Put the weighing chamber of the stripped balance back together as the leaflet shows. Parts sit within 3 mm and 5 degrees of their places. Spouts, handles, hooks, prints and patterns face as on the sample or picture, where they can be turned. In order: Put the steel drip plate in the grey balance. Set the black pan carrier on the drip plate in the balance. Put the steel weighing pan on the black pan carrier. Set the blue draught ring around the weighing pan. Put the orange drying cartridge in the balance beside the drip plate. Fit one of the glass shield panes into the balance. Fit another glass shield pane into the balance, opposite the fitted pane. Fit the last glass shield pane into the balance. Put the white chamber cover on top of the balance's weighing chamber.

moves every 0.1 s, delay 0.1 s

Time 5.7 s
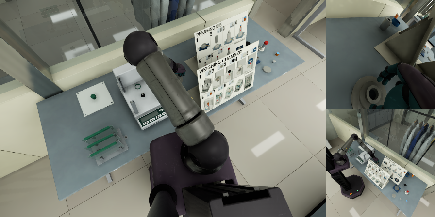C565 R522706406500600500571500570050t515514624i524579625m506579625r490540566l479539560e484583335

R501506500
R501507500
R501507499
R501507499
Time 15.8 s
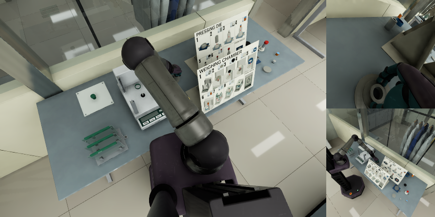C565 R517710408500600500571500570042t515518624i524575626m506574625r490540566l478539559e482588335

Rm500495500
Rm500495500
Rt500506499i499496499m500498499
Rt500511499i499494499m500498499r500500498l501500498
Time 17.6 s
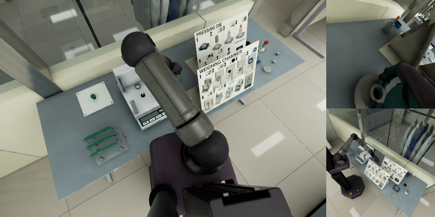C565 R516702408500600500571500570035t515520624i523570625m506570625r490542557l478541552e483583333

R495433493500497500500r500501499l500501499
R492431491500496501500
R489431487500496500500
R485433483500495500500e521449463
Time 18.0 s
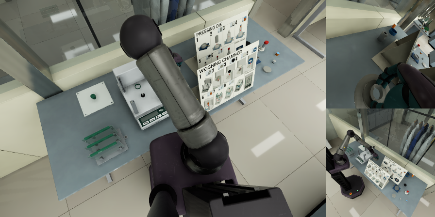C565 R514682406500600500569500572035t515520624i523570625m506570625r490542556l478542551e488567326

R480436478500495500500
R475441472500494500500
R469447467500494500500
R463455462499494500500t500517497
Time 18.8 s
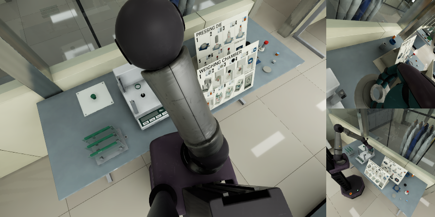C565 R494651386500600500560500580035t515520625i523570625m506570625r490542556l478542551e496542298

R453506452500494501500
R455520454500495501500
R461534460499495501500
R469548468499495500500
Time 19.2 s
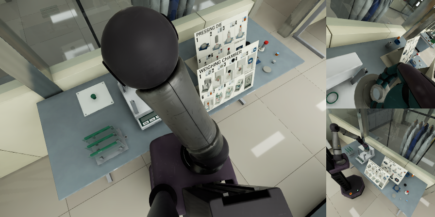C565 R479654371500600501555500583035t515520625i523570625m506570625r490542556l478542551e494540289

R478557476
R486563484500497500500e455536507
R492562490
R497555494
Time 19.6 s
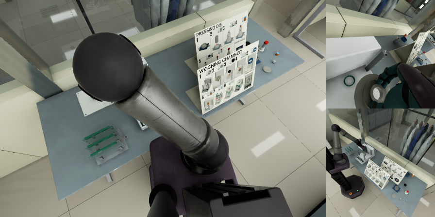C565 R471672364500600500552500586035t515520625i523570625m506570625r490542556l478542551e481548288

R500544497
R501532498
R502522499
Rt500518496m501491497
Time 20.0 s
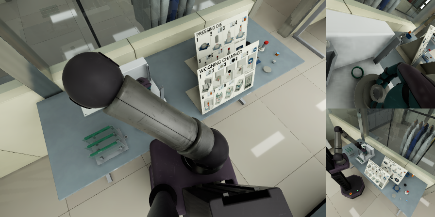C565 R471686363500600500551500586035t515520625i523570625m506570625r490542556l478542551e470560290

hold
hold
hold
hold
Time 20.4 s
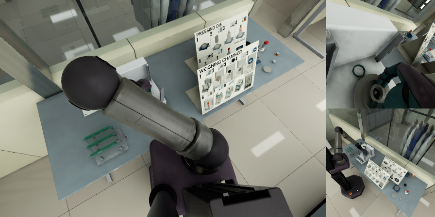C565 R471688363500600500551500586035t514520625i523570625m507570625r490542556l478542551e468562291

R500501500499500500500
R500503501
R500505502498500500500
R500505502498500499500
R500505501
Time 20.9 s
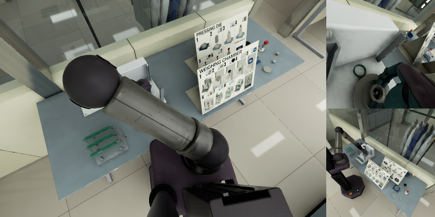C565 R471689364500600499551501586035t514520625i523570625m507570625r490542556l478542551e468563292

R501506500
R501506499
R501506499
R501504499
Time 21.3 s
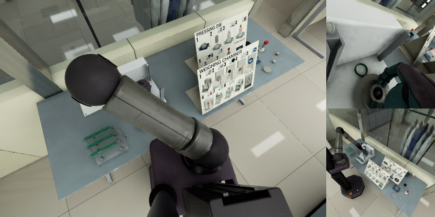C565 R471691364501600497551502586035t514520625i523570625m507570625r490542556l478542551e467564294

Rt502518496m499490497
hold
hold
Rt501511498i500496499m500494498
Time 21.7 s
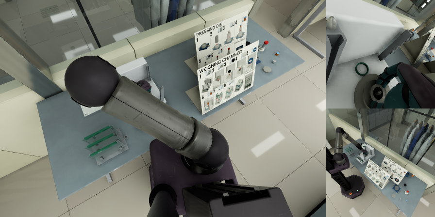C565 R470692364501600498551502586035t515520625i523570625m506570625r490542556l478542551e467565294

Rt500502500i500499500m500499500
Rt500498500i500502500m500502500
Rt500496500i500504500m500504500
R501501499t500494500i500508500m500509500r500499501l500499501
Ri500509501m500509500r500497503l500500503
Rt500498500i500509501m500509500r500498506l500499504
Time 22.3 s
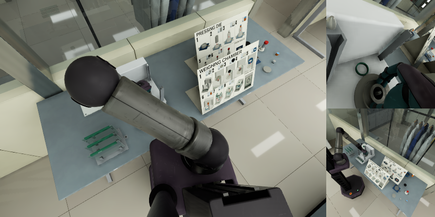C565 R470692364501600498551502586042t515516625i523573625m506573625r490542556l478542551e467565294

Rt500501500i500508501m500506500l501498506
Ri501507500m500501500r500500503
Ri500499500r500500502l500499502
Ri500497500m500500501r500500502l500500502
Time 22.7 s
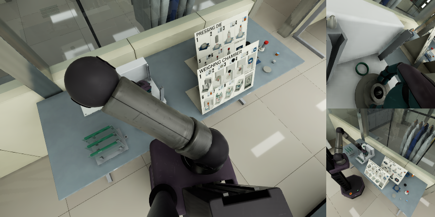C565 R470693364501600498551501586052t515514625i523582626m506580624r490540562l479540557e467565294

Ri500496500r500500502
Rr500500502
Rr500500502
Rm500500502l501499501
R501497499t500497500i500503500m500504502
R501489499
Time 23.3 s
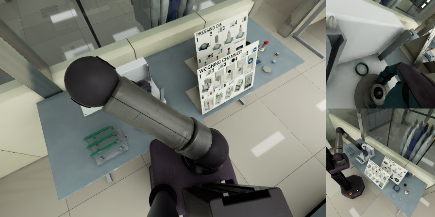C565 R470692364501600498551501586050t515515625i524579625m506579625r490540565l478540559e466565294

R503477500m500505501
R506461502m500501499
R514451506m500499499
R528450512
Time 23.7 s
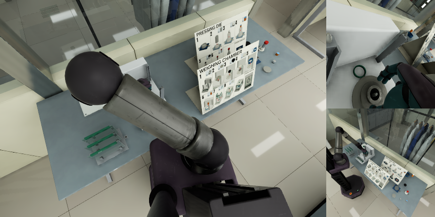C565 R471687364501600498551502586056t515512625i524582625m506583626r490540566l479539560e470561293

R543455518500499500500
R555466524500498500500
R562475527e535479516
R566481529501498500500e533484519
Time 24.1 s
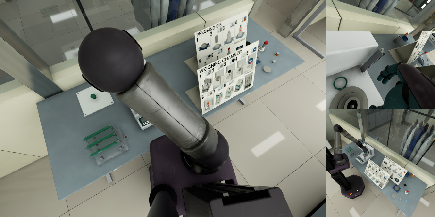C565 R482672369501600498550502586055t515512625i524582625m506582626r490540566l479539560e482549294

R567483529501498501500e533487521
R567484529501497501500
R567484529500497500500
R567484529501497500500
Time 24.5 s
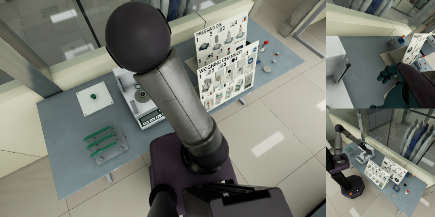C565 R502667379500600498548502588055t515512625i524582625m506582626r490540566l479539560e493545300

R567484529501497500500
R567484529501497500500
R568484529501497500500
R568483530501497500500
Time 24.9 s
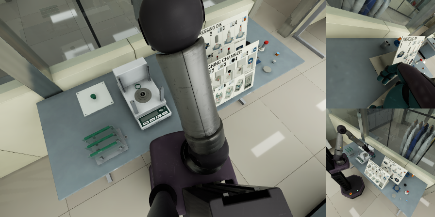C565 R523662388500600498545502589055t515512625i524582625m506582626r490540566l479539560e506542307

R568483530501497500500
R568483530501497500500
R568483529
R568483529501498501500
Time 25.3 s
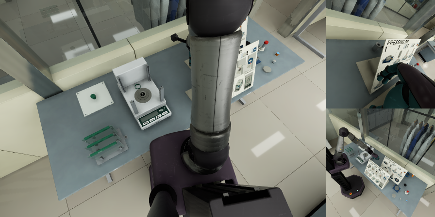C565 R543657398500600499542501591055t515512625i524582625m506582626r490540566l479539560e525540313

R569483529501497501500
R569483529
R569484529501497500500e566516503
R568484529e563519503
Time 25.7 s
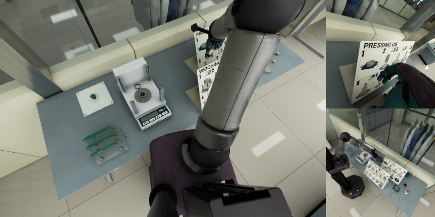C565 R564652408500600499539501592055t515512625i524582625m506582626r490540566l479539560e546542316

R568484528501498500500e560523503
R568483528501498500500
R568483528
R567483529
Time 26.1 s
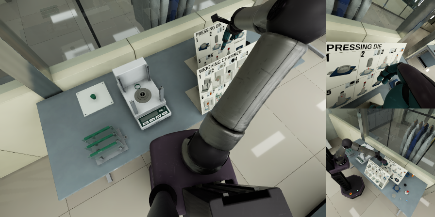C565 R585648418500600499537501593055t515512625i524582625m506582626r490540566l479539560e565549317

R565484528501499500500
R562485527
R555487523
R544489518
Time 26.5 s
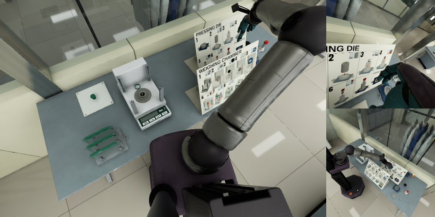C565 R606643427500600499535501594055t515512625i524582625m506582626r490540566l479539560e578560320

R530492512
R516495506
hold
hold
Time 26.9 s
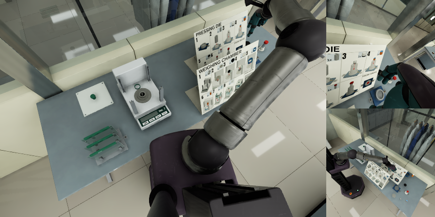C565 R618640432499600500535500594055t515512625i524582625m506582626r490540566l479539560e583568324

hold
R500499499
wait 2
B500499501
B500494503
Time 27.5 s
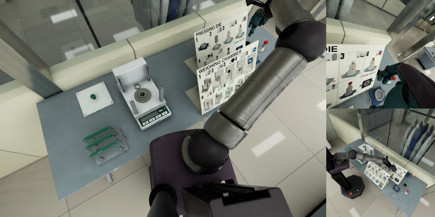C565 R619640433500600500535500594055t515512625i524582625m506582626r490540566l479539560e583569324

B500485506
B500476510
B499468514
B499460517
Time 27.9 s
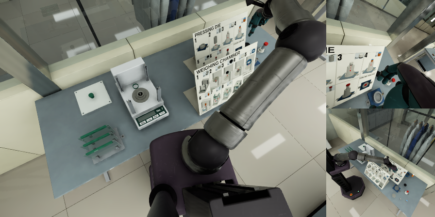C565 R619640433500600500535500594055t515512625i524582625m506582626r490540566l479539560e583569324

B500453520
B500448522
B500443524
B500438526
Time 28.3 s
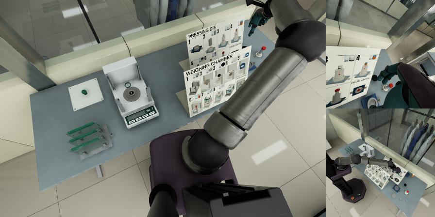C565 R619640433500600500535500594055t515512625i524582625m506582626r490540566l479539560e581569323

B500434528
B500432530
B500431530
B501431530
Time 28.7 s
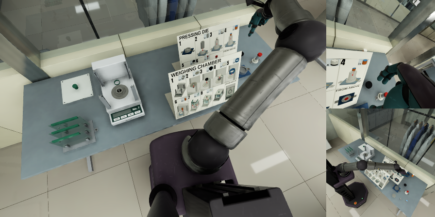C565 R619640433500600500535500594055t515512625i524582625m506582626r490540566l479539560e580569323

B501433529
B500435528
B500438526
B500442525
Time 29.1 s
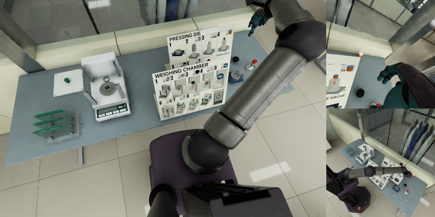C565 R619640433500600500535500594055t515512625i524582625m506582626r490540566l479539560e580569323

B500447523
B499453520
B499460517
B500468514
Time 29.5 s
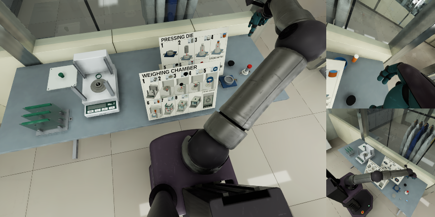C565 R618640433500600500535500594055t515512625i524582625m506582626r490540566l479539560e581569323

B500476511
B500485507
B500493503
hold
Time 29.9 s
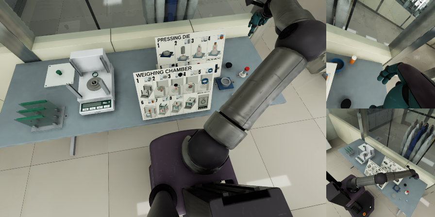C565 R618640433500600500535500594055t515512625i524582625m506582626r490540566l479539560e582568324

hold
hold
hold
hold
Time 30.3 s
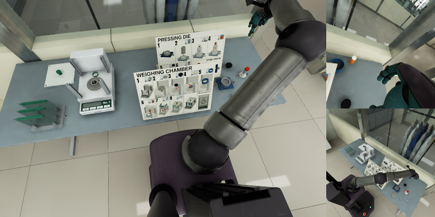C565 R619640433500600500535500594055t515512625i524582625m506582626r490540566l479539560e583569324

hold
hold
R499508499
R498518499
R498535499
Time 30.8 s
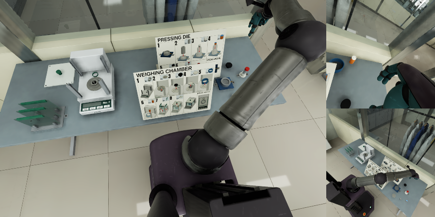C565 R619640433500600500535500594055t515512625i524582625m506582626r490540566l479539560e583569324

R497547498
R497558498
R497565498
R497569499
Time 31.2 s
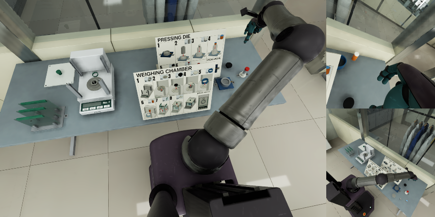C565 R618654433500600500535500594055t515512625i524582625m506582626r490540566l479539560e585573326

R497570499
R497570498
R497569498
R497566498
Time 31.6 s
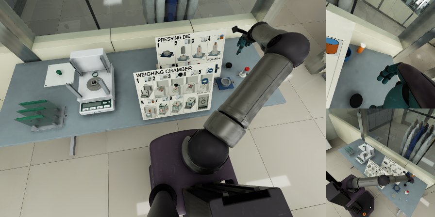C565 R618676433500600500535500594055t515512625i524582625m506582626r490540566l479539560e586583331

R498561498
R498549499
R498535499
R499520499
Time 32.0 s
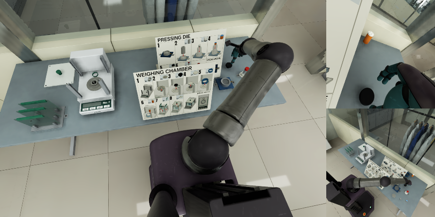C565 R617696432499600500535500594055t515512625i524582625m506582626r490540566l479539560e587595336

hold
hold
hold
R499500499
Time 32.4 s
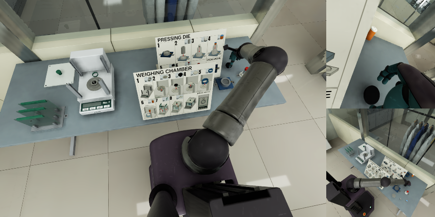C565 R617702433500600500535500594055t515512625i524582625m506582626r490540566l479539560e587599337

hold
R499499499
hold
R498498499
hold
R498498499
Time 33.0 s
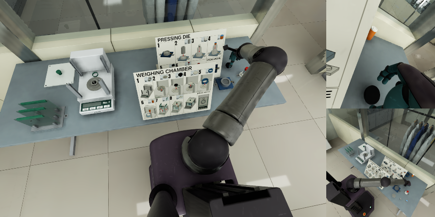C565 R617702433500600500535500594055t515512625i524582625m506582626r490540566l479539560e587599337

hold
hold
R499507498
R499515498
R499520498
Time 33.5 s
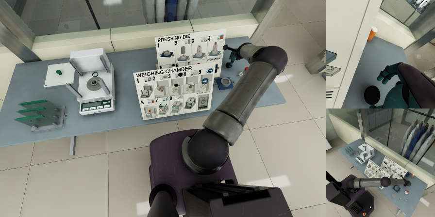C565 R617702433500600500535500594055t515512625i524582625m506582626r490540566l479539560e587599337

R499517499
R499511499
hold
hold
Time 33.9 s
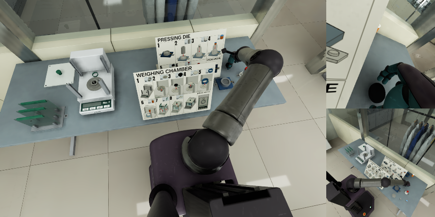C565 R617708432500600500535500594055t515512625i524582625m506582626r490540566l479539560e587603338

hold
hold
Rt500505500i500495500m500495500
hold
Ri500495500m500494500
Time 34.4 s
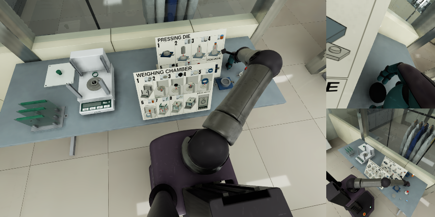C565 R617708432500600500535500594054t515512625i524581625m506581626r490540566l479539560e587604338

Rt500504500i500495500m500494500
Rt500504500i500495500m500494500
Rt500504500i500495500m500494500
Rt500500499i500495500m500499500
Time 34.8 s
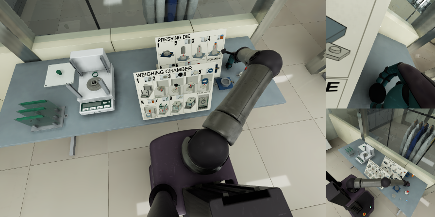C565 R617708432500600500535500594042t515517625i524574625m506574626r490540566l479539560e587604338

Rt501504499i500499500m500498499
Rt501510498i500498499m500496498r500501498l500501498
Rt501514498i499497499m500494498r500500497l500500497
Ri499495499l501500497
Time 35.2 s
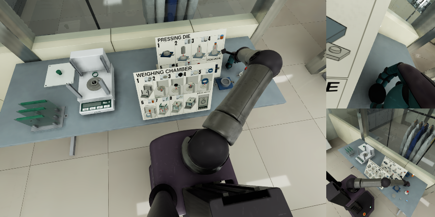C565 R617708432500600500535500594040t515517624i524573626m506573626r490540565l479539559e587604338

Ri499494499r500500497l501500497
Rr500500497
Rl500500498
Rr500500497l500500498
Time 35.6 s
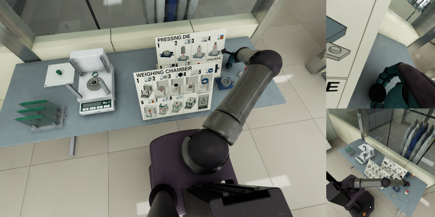C565 R617708432500600500535500594039t515519624i524572625m506573625r490540561l479539555e587604338

hold
Rr500501497l500501498
R500497499
R500489499
R499478499r499501499l500501498e502486496
R499460499
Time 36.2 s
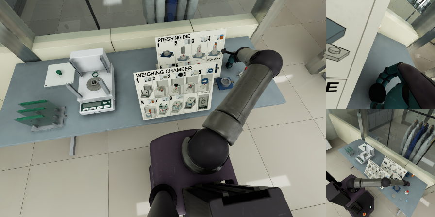C565 R617708432500600500535500594039t515519624i524572625m506573625r490541558l479540553e587603338

R499444499
R497430498r500501499l500501499
R493422498500499500500
R487419497500497500500
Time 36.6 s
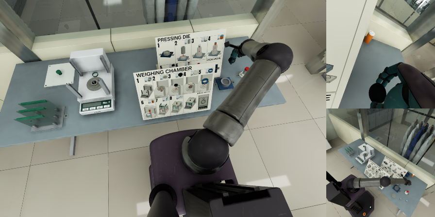C565 R616693432500600500535500594039t515519624i524572625m506573625r490542557l478541551e587592335

R480419495500496500500
R471423492500496500500
R462427490500496500500e481448477
R450435488499496500500e476450478
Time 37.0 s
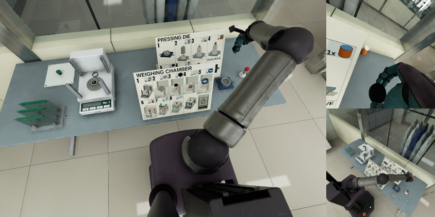C565 R611668431500600500532499595039t515519624i524572625m506573625r490542556l478542551e583575329

R441445486499495500500e471453479
R431457484499495500500e466456481
R425469482500494500500e462460483
R421480481500494500500
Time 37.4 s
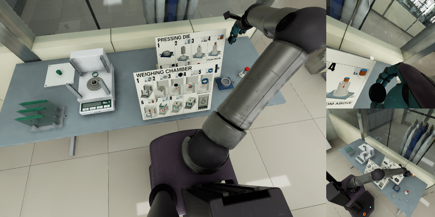C565 R594649428500600500528500596039t515519624i524572625m506573625r490542556l478542551e575559322

R420489481500494501500
R419496481500494501500
R419502481499494501500
R419505480499494500500
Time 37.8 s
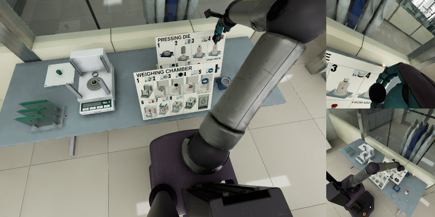C565 R569644422500600500521500598039t515519624i524572625m506573625r490542556l478542551e562548318

R419506481500494500500
R419507480500494500500
R419507481500494500500e457491498
R419507481499494500500e458494498
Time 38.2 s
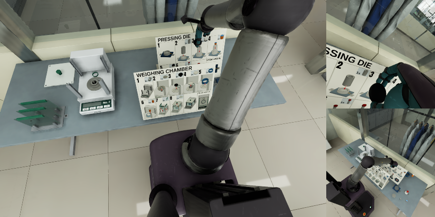C565 R544646417500600500515500599039t515519624i524572625m506573625r490542556l478542551e547543317

R420508481499493500500
R420507481500493500500
R419508480500493501500
R419507481500494501500
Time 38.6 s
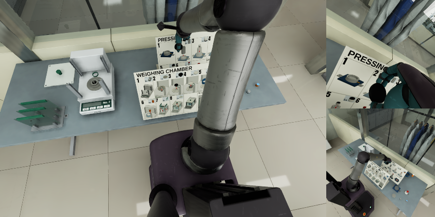C565 R518649411500600499508501600039t515519624i524572625m506573625r490542556l478542551e533541316

R419508481500494500500
R420508481500494500500
R420508481500494500500
R420507481500494500500e462509499
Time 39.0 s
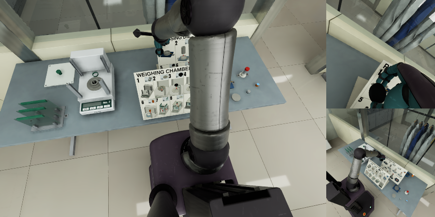C565 R492652405500600499501501600039t515519624i524572625m506573625r490542556l478542551e519542315

R420507481500494500500e464511500
R420507481500494500500
R420507481500494501500
R420507481500495501500
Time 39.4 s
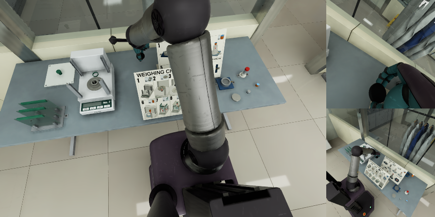C565 R467654400500600499494501600039t515519624i524572625m506573625r490542556l478542551e507545315

R420507480500495501500
R420507480500495501500
R420507480500495500500
R420507481500496500500e462530504
